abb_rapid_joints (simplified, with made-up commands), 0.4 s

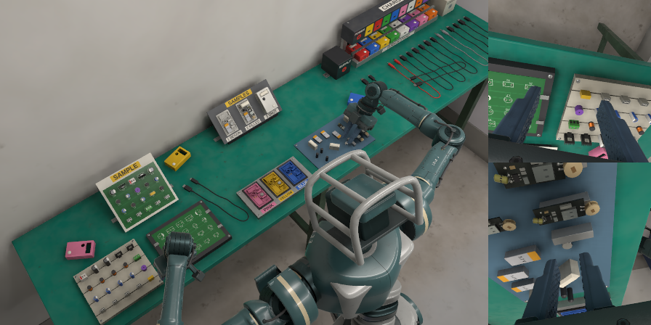R joints 79 78 -80 84 118 -87 -85, 433 -411 41, 0 50 -87, -100 -1 0, 22. L joints 125 90 -104 129 -91 101 -142, 344 392 133, 22 14 -97, -1 99 14, 60. Torso joints 263. Base. Camera -282 543 1474, 49 -33 -81, -60 -80 -3
T_ROB_R: MoveAbsJ [79.3,77.8,-80.1,84.2,117.8,-86.5,-85.5], v10, fine, tool0;
T_ROB_R: g_MoveTo 22.2;
T_ROB_L: MoveAbsJ [125.1,89.6,-104.2,129.1,-90.7,101.2,-142.5], v10, fine, tool0;
T_ROB_L: g_MoveTo 60.4;
Set_torso [263.4];
Set_base [0.0,0.0,0.0];

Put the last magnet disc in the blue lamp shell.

T_ROB_R: MoveAbsJ [77.1,77.8,-80.7,84.2,117.7,-83.7,-86.4], v50, fine, tool0;
Set_base [0.1,-0.1,0.0];
